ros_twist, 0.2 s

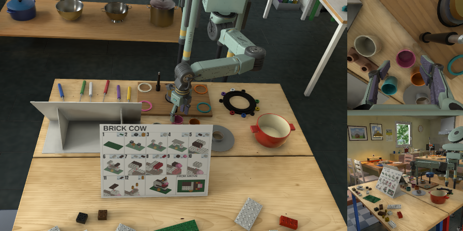R 707 -256 74, 0 0 -100, -69 73 0, 73. Base. Camera 1750 -464 1139, -69 12 -71, 8 99 9

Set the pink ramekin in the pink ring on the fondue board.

twist: {linear: {x: 0.002, y: 0.000, z: -0.010}, angular: {x: 0.00, y: 0.00, z: 0.00}}
gripper: {position: 0.073}
cmd_vel: {linear: {x: 0.000, y: 0.000}, angular: {z: 0.00}}
